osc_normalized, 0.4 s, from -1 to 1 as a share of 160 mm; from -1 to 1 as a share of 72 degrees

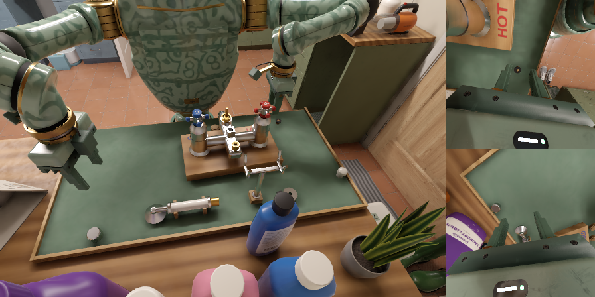R 578 -238 1038, 0 1 -100, -97 24 0, 54. L 354 255 978, 0 2 -100, -100 5 0, 37. Base. Camera 892 -19 1440, -63 13 -76, 17 98 3

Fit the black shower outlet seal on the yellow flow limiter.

[0.000, 0.000, 0.000, 0.000, 0.000, 0.000, 0.01, 0.030, 0.165, -0.084, -0.016, 0.001, -0.002, 0.33, 0.000, 0.000, 0.000]
